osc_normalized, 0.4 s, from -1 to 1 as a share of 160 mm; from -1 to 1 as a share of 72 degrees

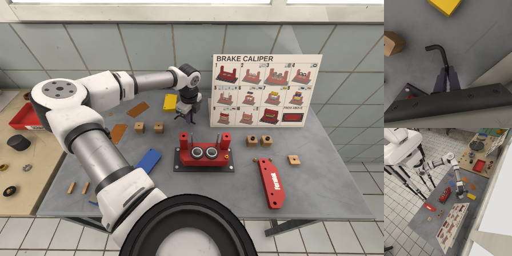R 737 -17 38, 0 0 -100, 77 -64 0, 8. Base. Head -3 52. Camera 245 -4 605, 62 -3 -79, -5 -100 0

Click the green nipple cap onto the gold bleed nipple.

[0.018, -0.007, 0.010, 0.000, 0.001, -0.512, 1.00, 0.000, 0.000, 0.000, 0.000, 0.000]
